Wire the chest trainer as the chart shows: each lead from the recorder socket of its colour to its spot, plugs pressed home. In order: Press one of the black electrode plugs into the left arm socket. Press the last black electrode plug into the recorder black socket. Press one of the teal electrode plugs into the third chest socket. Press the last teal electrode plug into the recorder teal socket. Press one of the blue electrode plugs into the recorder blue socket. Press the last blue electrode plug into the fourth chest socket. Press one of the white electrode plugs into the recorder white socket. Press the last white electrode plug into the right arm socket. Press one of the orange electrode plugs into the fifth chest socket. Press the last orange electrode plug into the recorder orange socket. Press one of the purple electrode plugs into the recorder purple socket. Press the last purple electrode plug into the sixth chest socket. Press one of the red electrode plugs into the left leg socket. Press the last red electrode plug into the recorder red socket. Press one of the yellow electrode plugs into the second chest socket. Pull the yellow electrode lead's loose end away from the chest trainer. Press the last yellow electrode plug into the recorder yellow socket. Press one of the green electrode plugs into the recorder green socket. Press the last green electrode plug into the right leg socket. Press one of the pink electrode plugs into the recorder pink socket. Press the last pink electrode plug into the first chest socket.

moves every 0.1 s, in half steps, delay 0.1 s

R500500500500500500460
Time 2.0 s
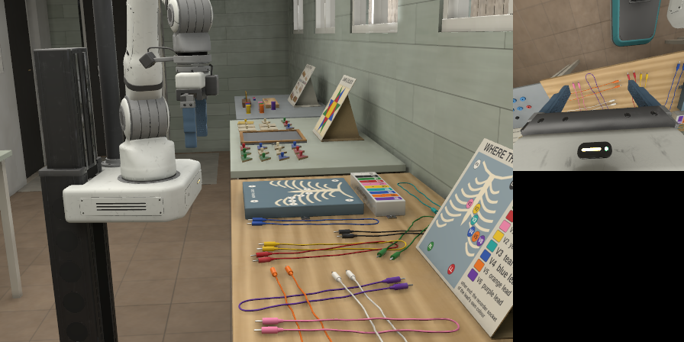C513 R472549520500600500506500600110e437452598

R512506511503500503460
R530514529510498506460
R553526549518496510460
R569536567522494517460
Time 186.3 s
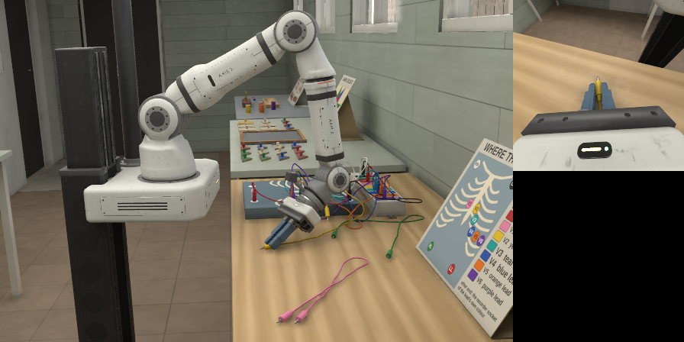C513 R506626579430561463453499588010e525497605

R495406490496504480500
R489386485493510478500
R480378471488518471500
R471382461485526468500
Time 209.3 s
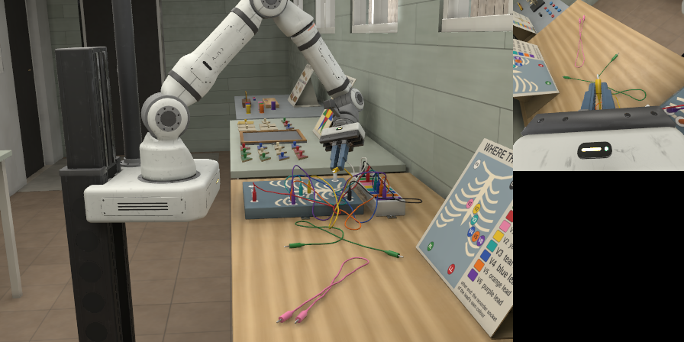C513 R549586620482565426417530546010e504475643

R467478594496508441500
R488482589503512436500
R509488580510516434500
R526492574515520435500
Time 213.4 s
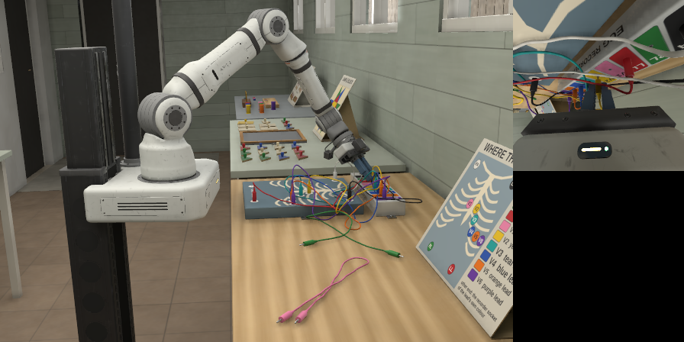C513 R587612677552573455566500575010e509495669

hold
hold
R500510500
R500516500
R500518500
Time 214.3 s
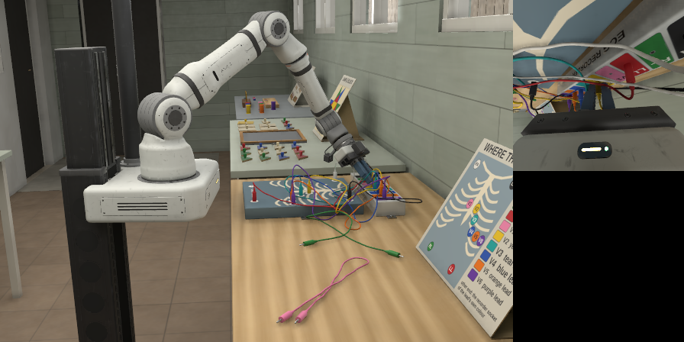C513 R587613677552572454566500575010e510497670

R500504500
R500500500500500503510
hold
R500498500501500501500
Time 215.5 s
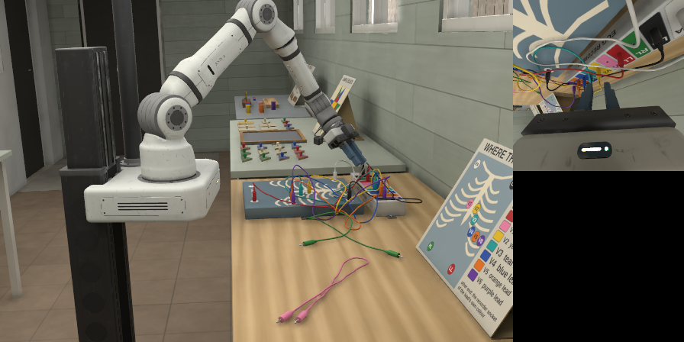C513 R578595683552573455565501576020e498483668

R475432422473486527500
R468470400463482545500
R465498392459480555500
R467506393463482560500
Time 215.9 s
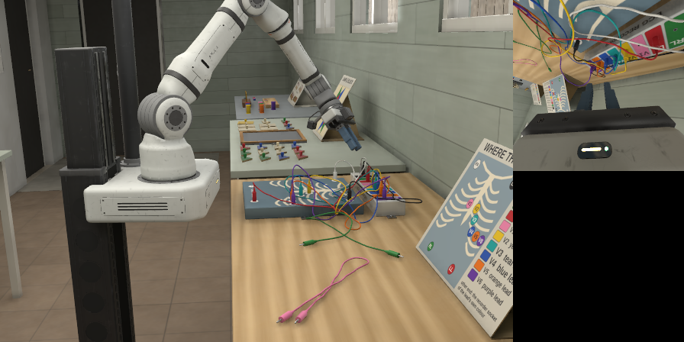C513 R572586665538574444551534579020e496475659

R465510392467484564500
R462512392472484568500
R462512392479484569500
R462510395486486570500
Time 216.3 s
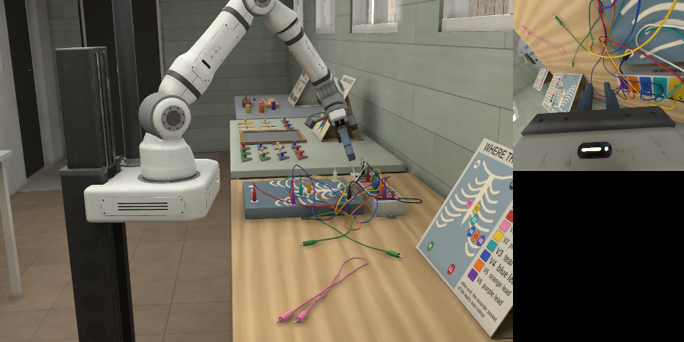C513 R565588643511573433517565574020e501476652

R461508396494490573500
R461508399502490574500
R461508399510492573500
R461510402517494571500
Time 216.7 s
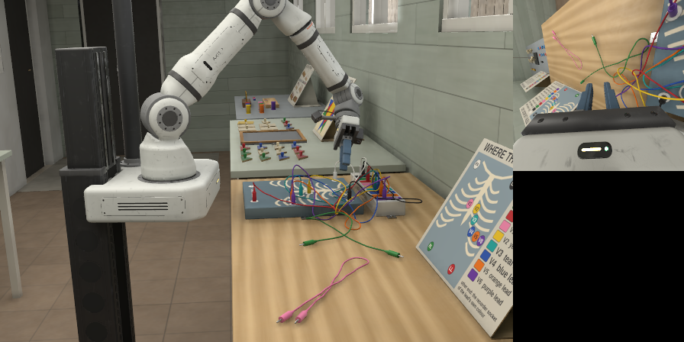C513 R557590622478571433477563574020e509478641

R462514405525496568500
R460522406534496565500
R462540410539498559500
R464560417539500553500
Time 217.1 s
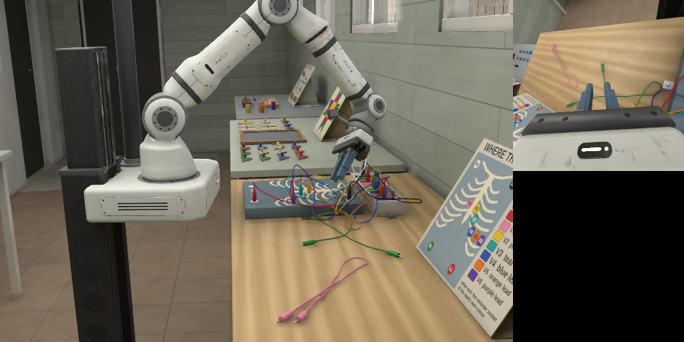C513 R549595602447568448454528584020e517484627

R469582435532500542500
R475592453526500528500
R481584473515500516500
R489566488
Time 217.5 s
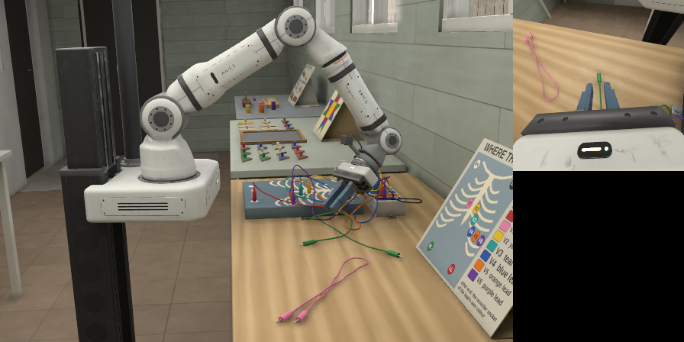C513 R543612592432562461451501587020e527499616

R496538496501500501500
hold
hold
hold
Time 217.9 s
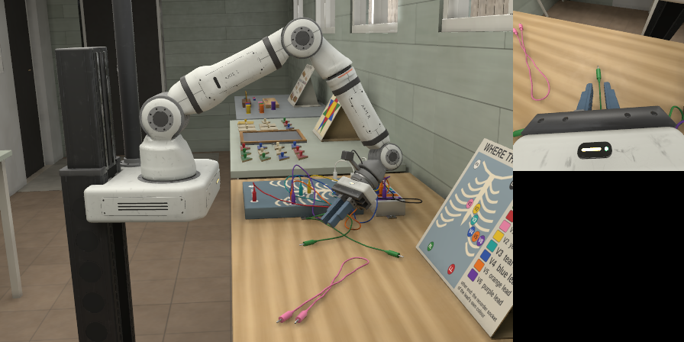C513 R542617591431562462451500587020e529502616

R484508491
R466516481
R450524472500498500500
R447528469
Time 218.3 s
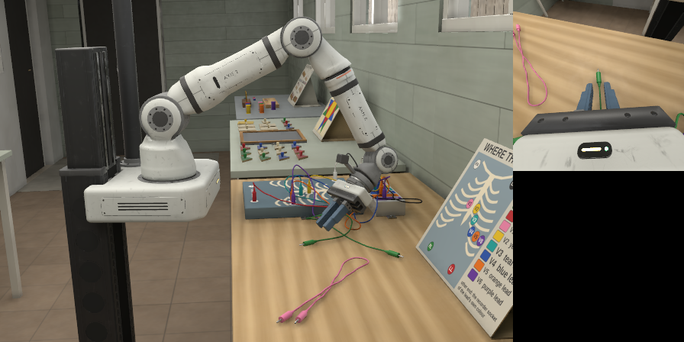C513 R537620588432562461451500587020e529502614

R457532476
R474534485
R488528495
R496518499
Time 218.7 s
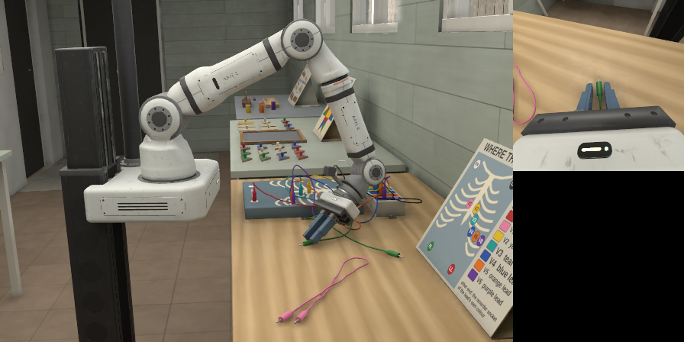C513 R530626584432562461450500587020e530505611

hold
R500506500500500500480
hold
hold
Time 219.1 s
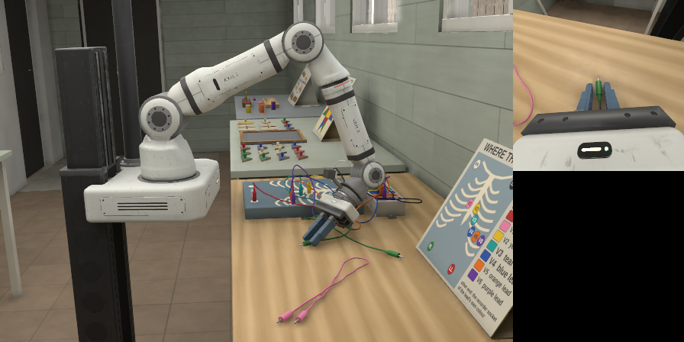C513 R530626584431561461450500587020e530505611

hold
hold
hold
hold
hold
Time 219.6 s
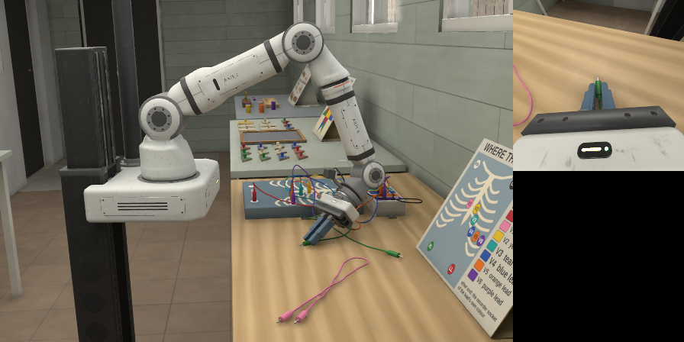C513 R530626584431561461450499587011e530505611

R500478497
R500446497
R500406500499498499500
R502382510497496497500
R511376523492494491500
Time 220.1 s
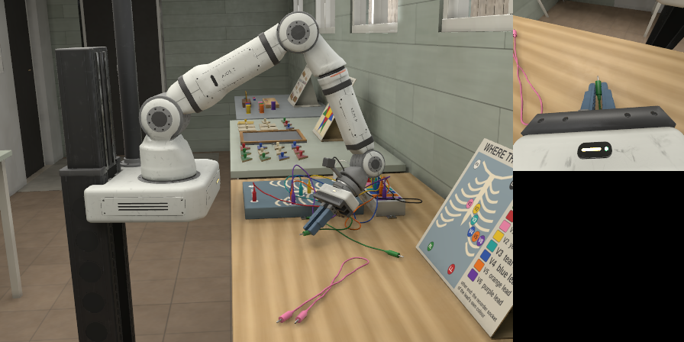C513 R530613584433562460449501586011e523492613

R519384541486490480500
R535412569481484464500
R549438592479478449500
R559462611482478439500
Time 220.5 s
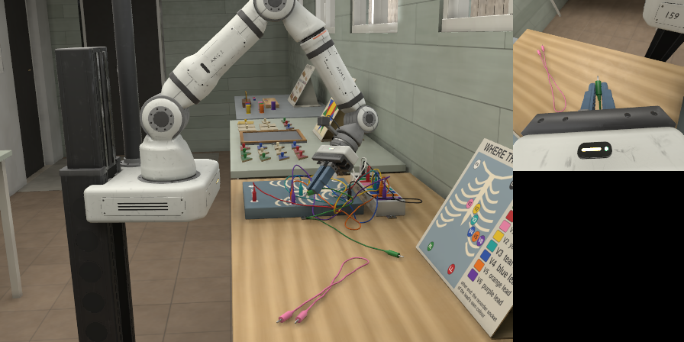C513 R536592595449569448444520580011e508475625

R562472617490480435500
R562478619499484435500
R563480622506488436500
R563482625515492438500
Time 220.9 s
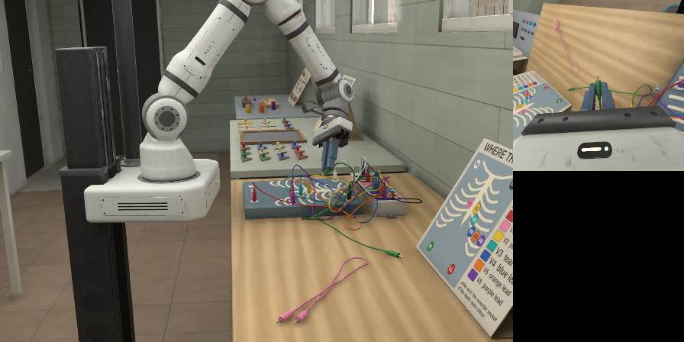C513 R549586619491578439450550571011e495467638

R563484628522494439500
R563486628529496443500
R560488631535498448500
R560490631538502454500
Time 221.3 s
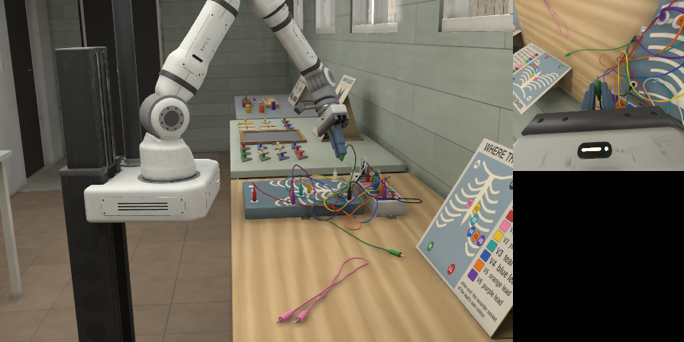C513 R562583645527583451470555578011e488465645

R559492632541504459500
R557496631545504465500
R557498631549504469500
R556500630551506473500
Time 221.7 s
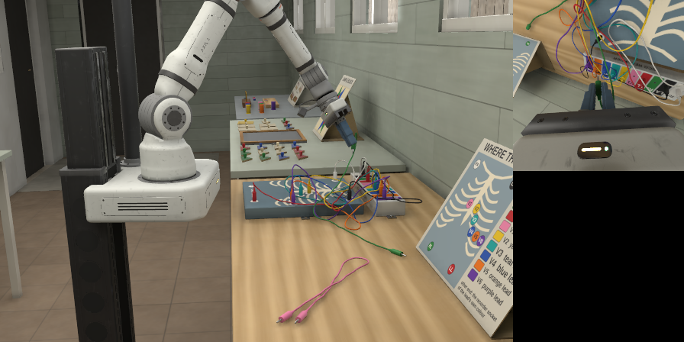C513 R573582672550583475485537592011e488467652

R553508627551506479500
R543536608543506485500
R535564582532504491500
R523588547518502495500
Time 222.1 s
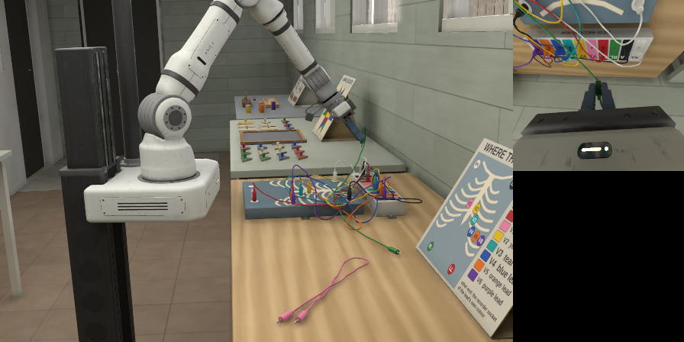C513 R583586696560580498493508599011e494474659

R513596522510500498500
R504588504506500500500
R503568500
R501538499
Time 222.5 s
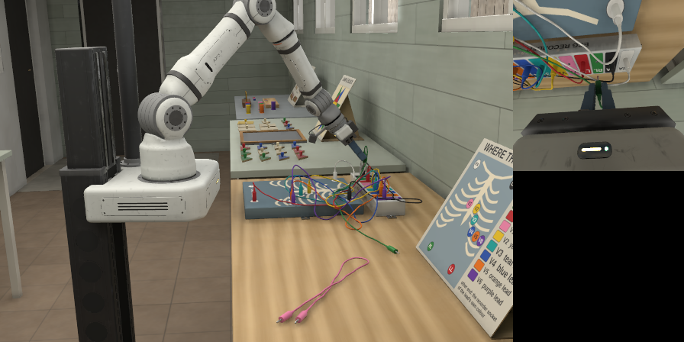C513 R585604701562579504494501600011e502484665

R501514499
hold
hold
hold
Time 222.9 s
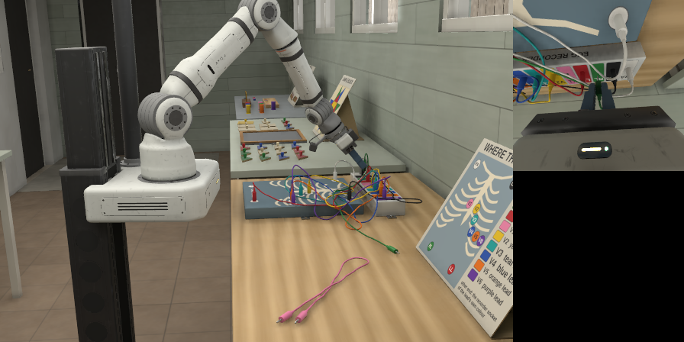C513 R585607701562579504494500600011e503485666

hold
R503508500
R506516500
R506518500
R503516500
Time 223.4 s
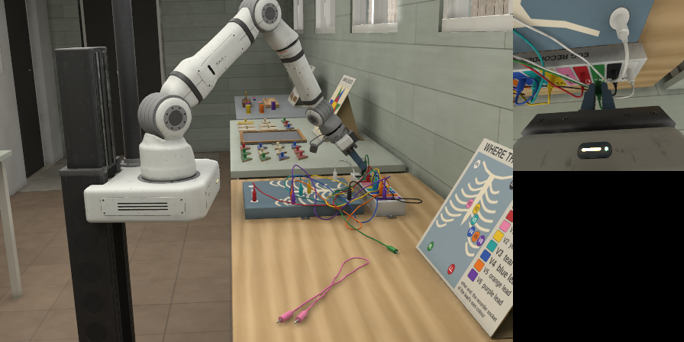C513 R586609701562579503494500600011e505487666

R500516500
R500518500
hold
hold
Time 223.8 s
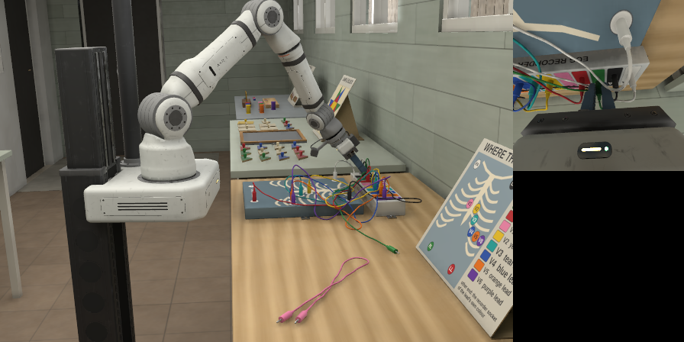C513 R586612701562578504494500600011e506489667

hold
R500514500
R501520499
R501520499
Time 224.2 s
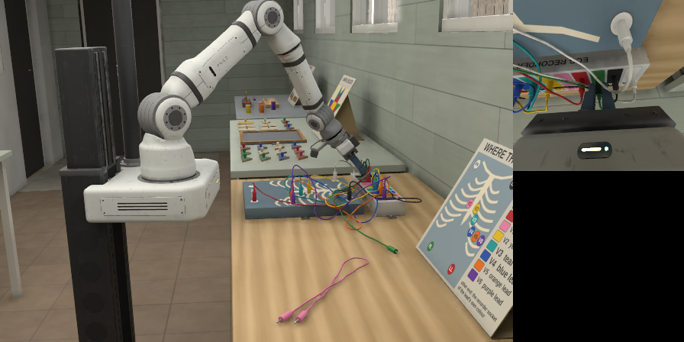C513 R586613701562578504494500600011e506489667

R501520499
R501520499
hold
hold
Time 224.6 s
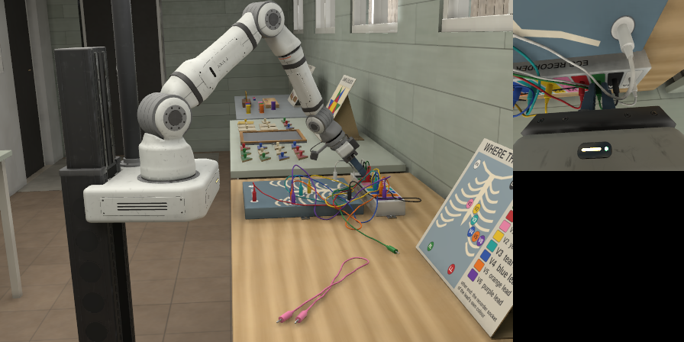C513 R586614701562578504494500600011e506490668

R501516499
R501520499
hold
hold
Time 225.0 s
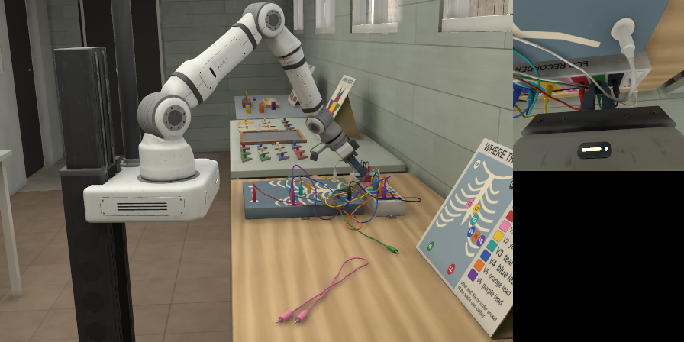C513 R586614701563578504494500600011e507491668

R501510499
R501500499500500503510
R499498499500500503500
hold
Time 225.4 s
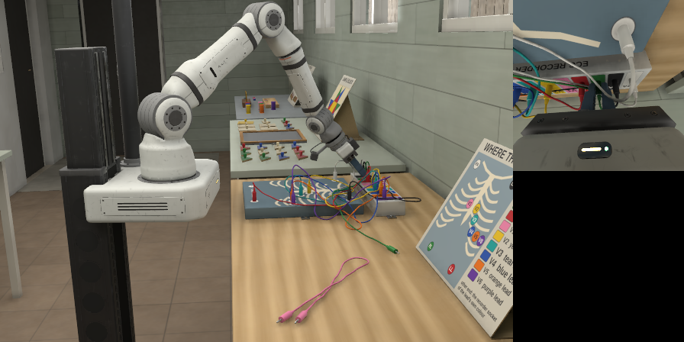C513 R586614701562578504494500600011e506490668

hold
R499496499
R483478498
R466456496
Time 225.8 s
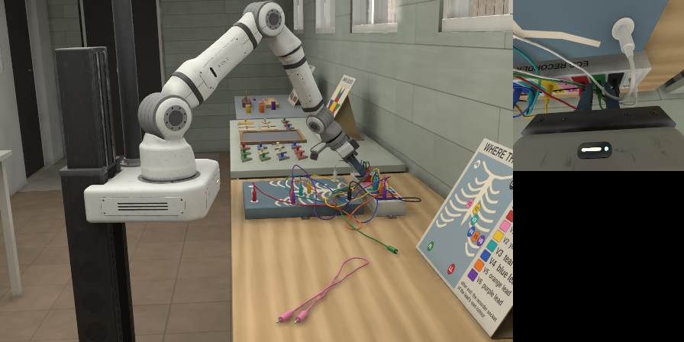C513 R586613701562579504494500600021e505488667

R452430497
R450414493500500497500
R465400477494494492500
R484398454484486488500
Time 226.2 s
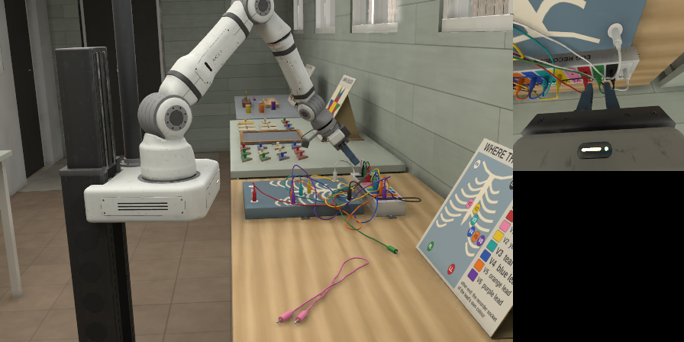C513 R576598700563578504493500600021e494475662

R498428421464476492500
R501466397449470497500
R502494387439468502500
R500504385437468505500
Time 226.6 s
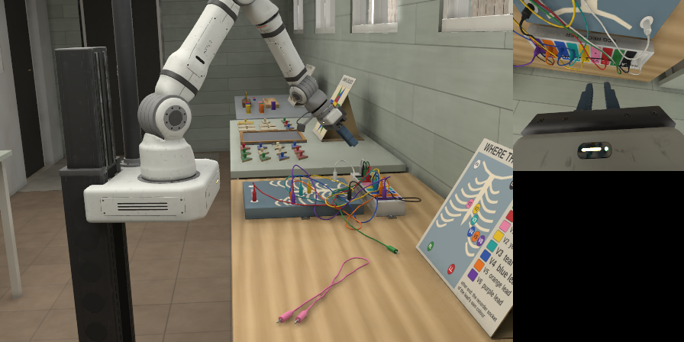C513 R576586683566575495476527593021e489467652

R499508384435468510500
R497510383436468515500
R499510381437470519500
R499510384439470521500
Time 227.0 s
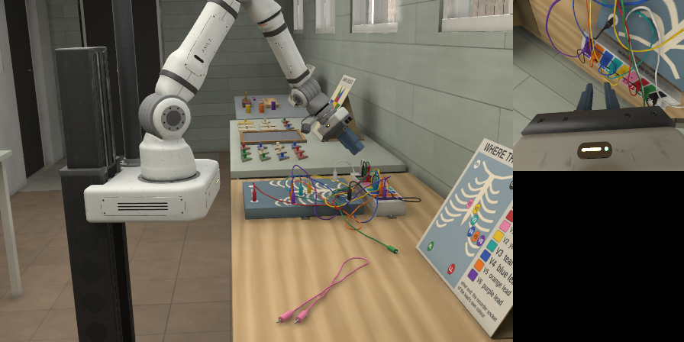C513 R575587659563574477453560565021e491466646

R499508384439472524500
R497508383441472528500
R496508381442474532500
R496508381443474535500
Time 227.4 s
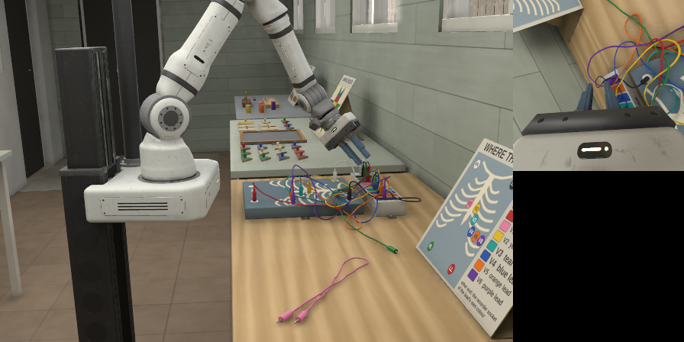C513 R575589635557571459432569525021e495467640

R496508384444474539500
R496508384446476543500
R496514381450478547500
R497524383453480550500
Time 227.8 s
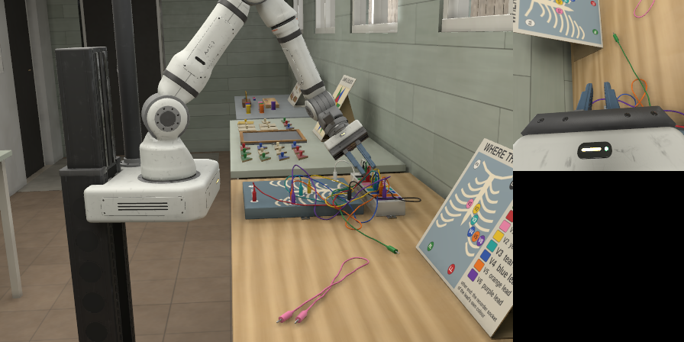C513 R574591611546567441413548488021e501470633

R498544391459482546500
R498562402466484545500
R500580425475488537500
R502590446485492526500
